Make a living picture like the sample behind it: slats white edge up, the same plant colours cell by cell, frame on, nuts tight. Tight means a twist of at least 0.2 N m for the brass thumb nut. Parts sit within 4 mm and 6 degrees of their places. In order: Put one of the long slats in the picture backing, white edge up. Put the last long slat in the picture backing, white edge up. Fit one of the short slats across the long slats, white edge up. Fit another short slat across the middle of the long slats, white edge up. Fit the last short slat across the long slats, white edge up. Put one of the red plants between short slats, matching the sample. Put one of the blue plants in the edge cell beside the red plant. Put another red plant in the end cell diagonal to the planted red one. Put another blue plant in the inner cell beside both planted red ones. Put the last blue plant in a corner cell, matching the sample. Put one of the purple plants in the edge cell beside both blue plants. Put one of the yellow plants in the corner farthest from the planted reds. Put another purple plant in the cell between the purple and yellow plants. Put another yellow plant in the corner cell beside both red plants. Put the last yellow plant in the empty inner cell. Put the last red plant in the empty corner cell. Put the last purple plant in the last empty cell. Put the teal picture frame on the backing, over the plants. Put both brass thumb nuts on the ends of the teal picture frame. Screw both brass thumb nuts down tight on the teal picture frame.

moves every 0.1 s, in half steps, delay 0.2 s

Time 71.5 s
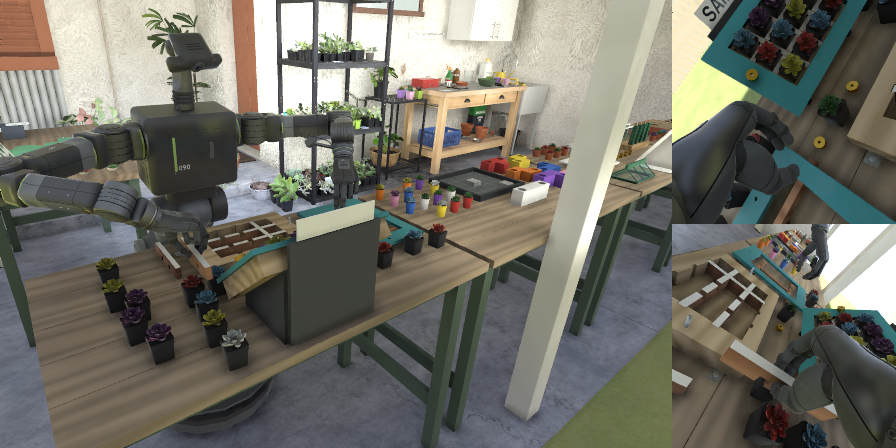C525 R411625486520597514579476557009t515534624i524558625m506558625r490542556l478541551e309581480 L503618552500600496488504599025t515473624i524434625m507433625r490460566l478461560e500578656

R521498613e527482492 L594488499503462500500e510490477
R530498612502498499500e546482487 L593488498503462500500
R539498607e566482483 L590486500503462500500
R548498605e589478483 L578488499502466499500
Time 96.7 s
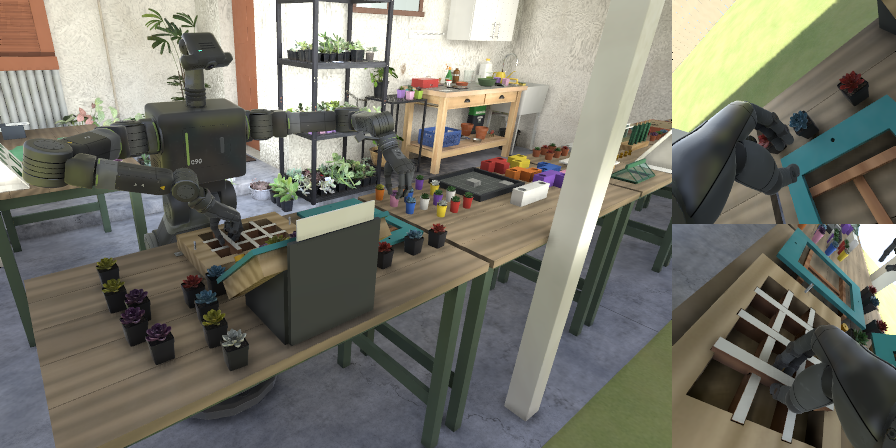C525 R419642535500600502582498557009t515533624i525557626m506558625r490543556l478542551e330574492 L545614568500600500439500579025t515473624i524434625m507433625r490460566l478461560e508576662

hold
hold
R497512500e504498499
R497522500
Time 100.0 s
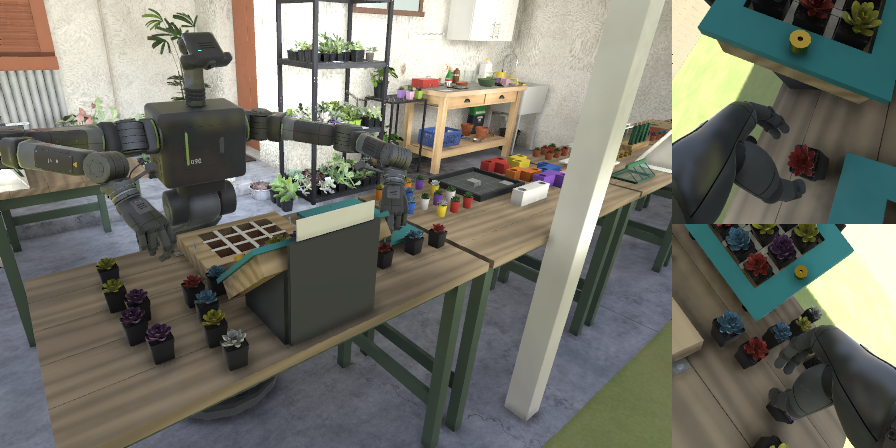C525 R393619468501600500584499445025t515527624i523567626m507566625r490541566l479539560e297568504 L534629524500600500510500599063t515492624i524414625m507414625r490460566l478461560e508583619

R469476420500540500500
R472480430498534501500
R478484446498528501500
R486490470498516501500
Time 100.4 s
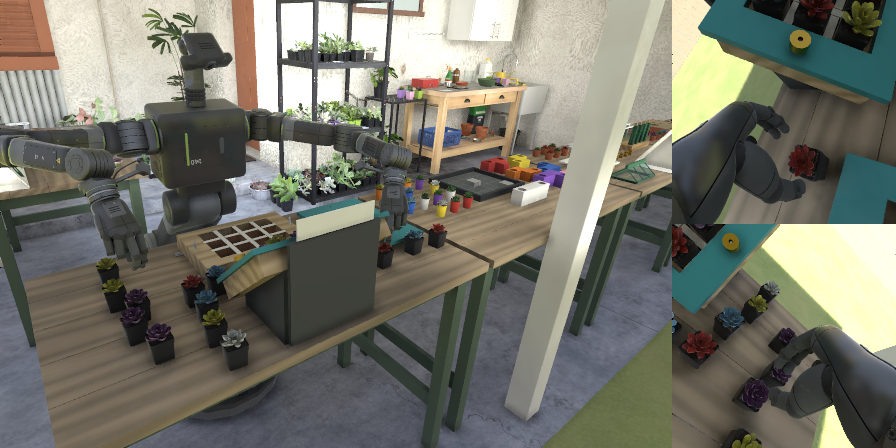C525 R388616453501600501568500427025t515527624i523567626m507566625r490541566l479539560e298567504 L534629524500600500510500599063t515492624i524414625m507414625r490460566l478461560e508583619

hold
hold
hold
hold
hold
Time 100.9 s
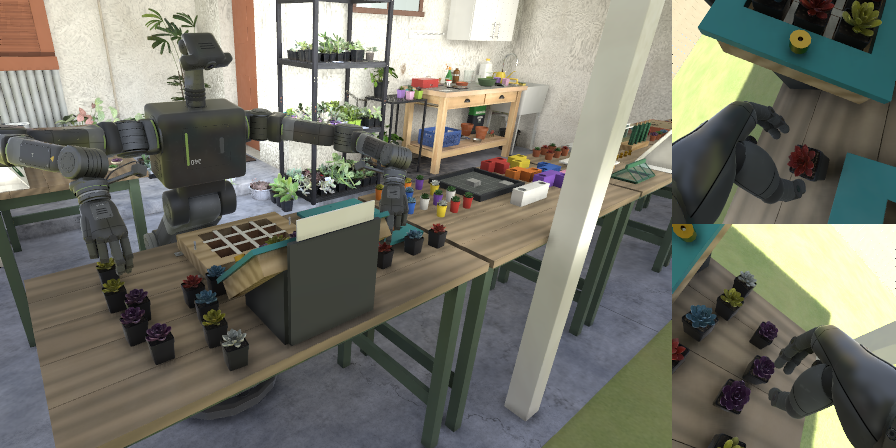C525 R385614448500600500561500420025t515527624i523567626m507566625r490541566l479539560e300567503 L534629524500600500510500599063t515492624i524414625m507414625r490460566l478461560e508583619

R501496504 L501500504
hold
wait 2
L497514502500498500500
L495532504499496498500
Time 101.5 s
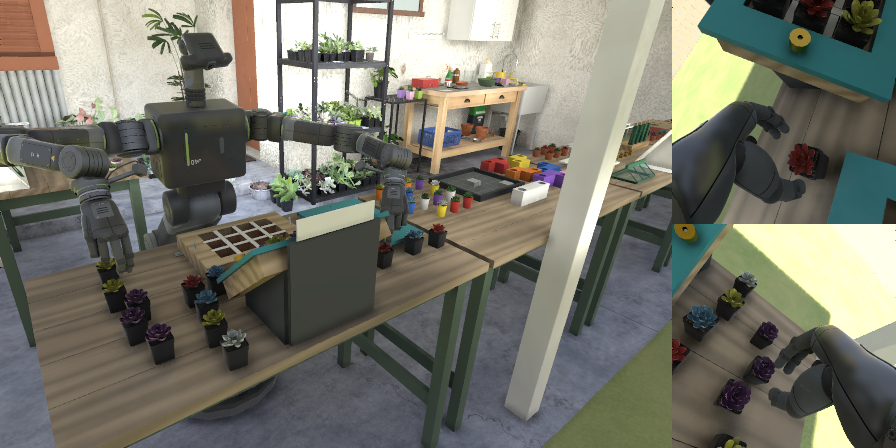C525 R385614448500600500561500420025t515527624i523567626m507566625r490541566l479539560e300567503 L534629525500600500510500599063t515492624i524414625m507414625r490460566l478461560e508583619

L498546504
L500546503500498500500
L498540501
L498530501
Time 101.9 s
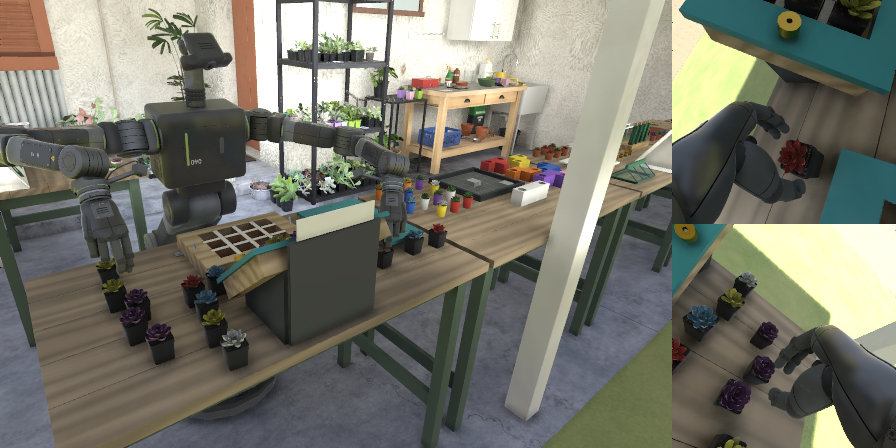C525 R386614448500600500561500420025t515527624i523567626m507566625r490541566l479539560e300567503 L534637525500600500508500600063t515492624i524414625m507414625r490460566l478461560e508587620

L500516503
hold
hold
hold
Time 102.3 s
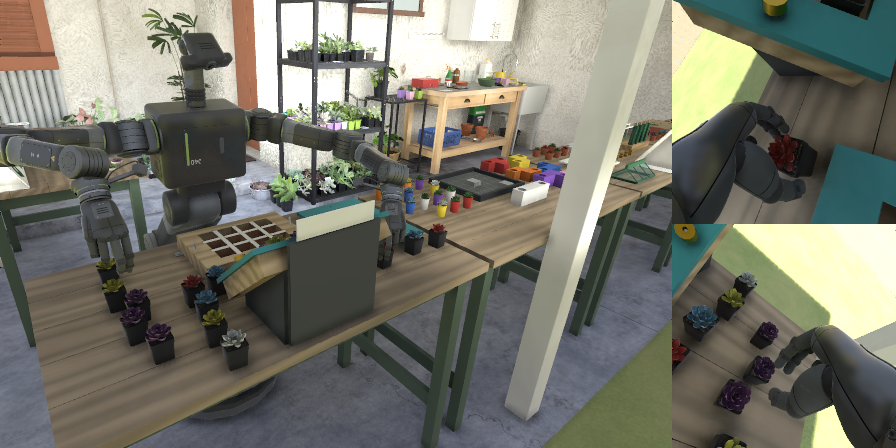C525 R386614448500600500561500420025t515527624i523567626m507566625r490541566l479539560e300567503 L534642525500600500508500600063t515492624i524414625m507414625r490460566l478461560e508589620

R511502514500490500500t500497500i500503500m500503500 Lt500496500i500503500m500503500
R524508524500478500500t500491500i500508500m500509500e506496498 Lt500494500i500505500m500505500
R537512537500468500500t500486500i500513500m500514500e513492494 Li500505500
R542512543500462500500t500484500i500516500m500517500e514500492 L498498501t500495500i500505500m500505500
R545514546500460500500e518502491 Lt500501500i500505500m500505500
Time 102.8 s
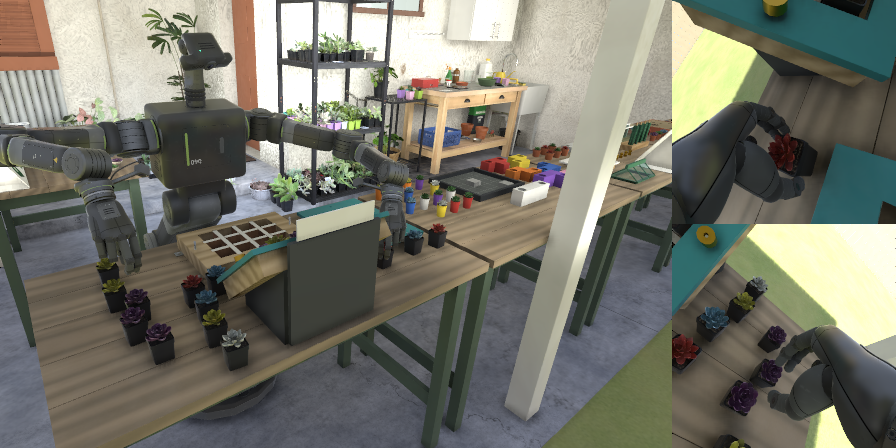C525 R388615451500600500568500427036t515521624i523572626m507572625r490541566l479539560e300567503 L534641525500600500508500600056t515488624i524418625m507417625r490460566l478461560e508589620

R545516543500460500500 Lt501500500i500501500m500501500
R545514543500460500500 Lt501494500i500501500m500501500r500500499
R545516546500460500500 Lt501488499i499502500m500502499r500500497l501500497
R545514546499460498500 Lt500487499i499504500m500504499
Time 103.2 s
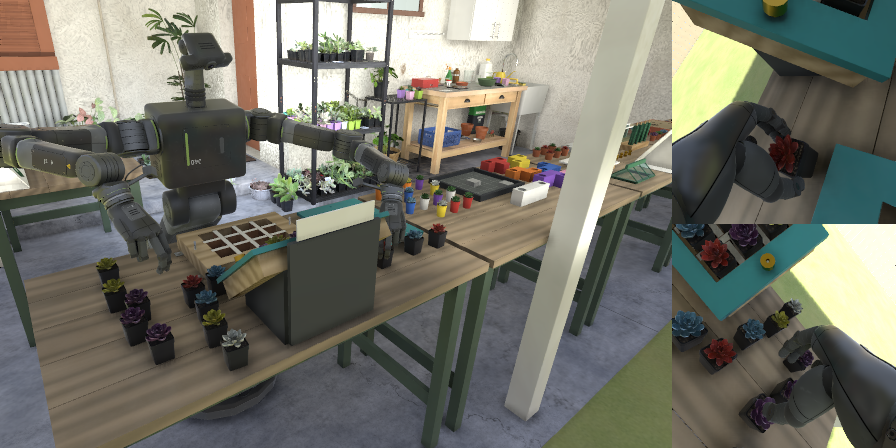C525 R398619459500600500585500448063t515508624i523586626m507586625r490541566l479539560e303566501 L534641525500600500508500600054t515489624i524421625m506420625r490460566l478461560e508589620

R545516546500460500500 Li499505500m500505499r500500497
R545514543502460499500 Lt500489499i499508499m500507499r500500497l501500498
R545516543502460499500 L500494503l501500498
R543516545499460498500e542504485 L500476503500504500500r500500497l500500498
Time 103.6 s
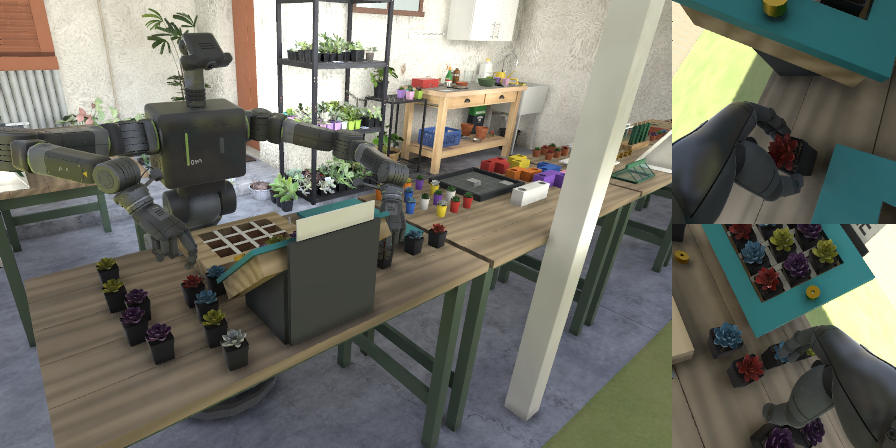C525 R408623469500600500597500477063t515508624i523586626m507587625r490541566l479539560e311568497 L534641525500600500508500600051t515486624i524420626m506420625r490460562l479461556e508589620

R543516545500460500500 L498454501500508500500t501488499i500506500l500500498
R543514545500460500500 L494426502499520498500r500499497l500500498
R543514545500460500500 L485414504500530500500e498460484
R537512540499466498500 L466422512500536500500i499506499r500499498l500499498e501466494
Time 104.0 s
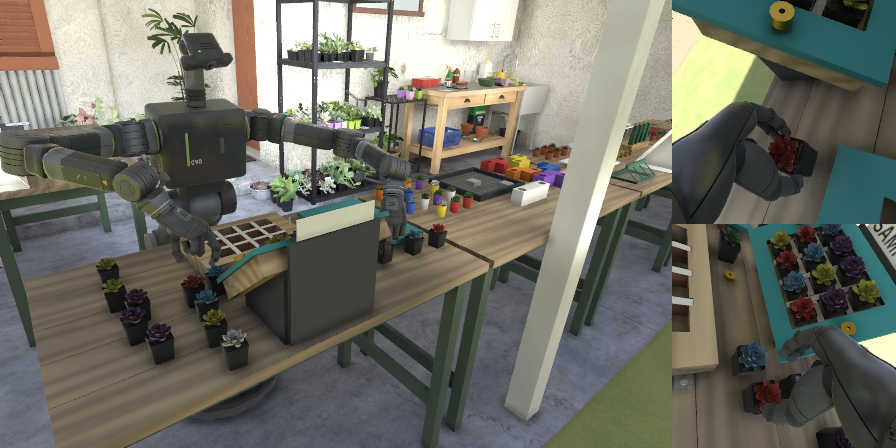C525 R417626478500600500600500506063t515508624i523586626m507587625r490541566l479539560e319569494 L534634525500600500515500599051t515486624i524421626m506420625r490460559l479461554e508586619

R529510530500466500500 L442444521500538500500e504480512
R517506518500442500500e550540488 L420466531500540500500
R506502508500412500500e565544489 L407478534500540500500r500499499l500499499
R498500501500394500500e585536491 L398490536501540502500
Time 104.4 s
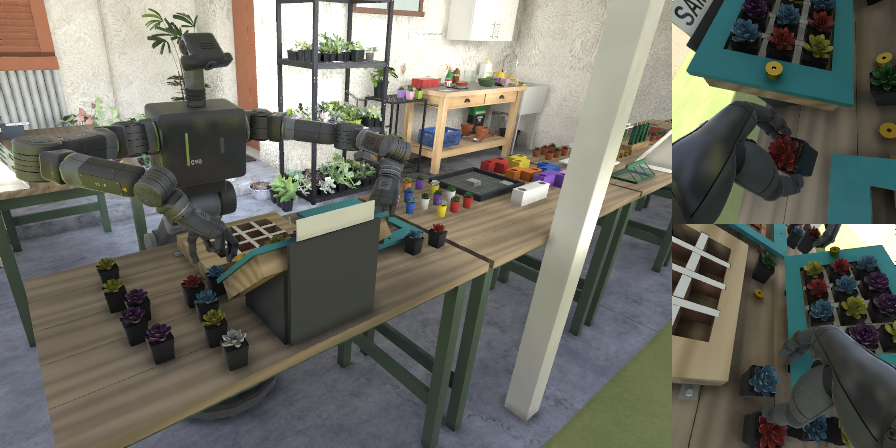C525 R423629484500600500596500528063t515508624i523586626m507587625r490541566l479539560e325571493 L526622528501600500537500593050t515486624i524421625m506420625r490459557l478460552e508582620

R498496501500390500500 L393496536501540502500
R498498501500390500500e612510503 L390498539501540502500r499499499
R500498503500398500500e608494511 L390500539501540502500
R498498501500432500500 L390500539501540502500
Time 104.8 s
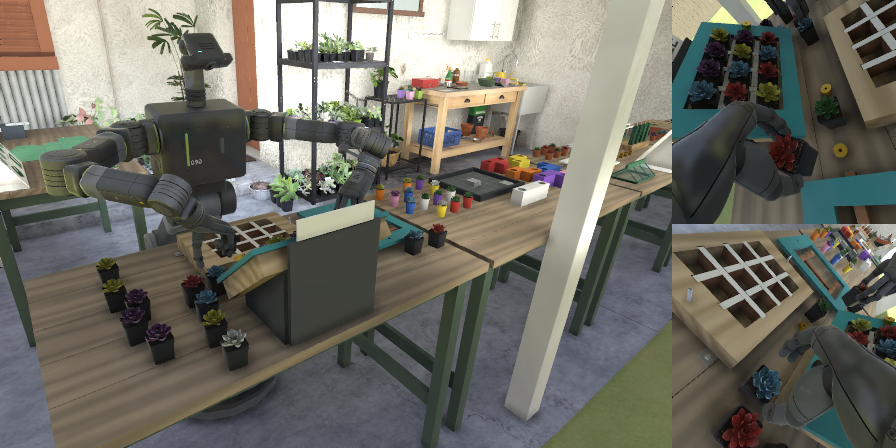C525 R424629484500600500553500585063t515508624i523586626m507587625r490541566l479539560e341578491 L506621535501600500561500579050t515486624i524421625m506420625r490458557l478459551e510582627

R498496501 L390500539501540502500
L389498537501540502500
L388496536498540501500e498502491
L388498536500540500500e498500484
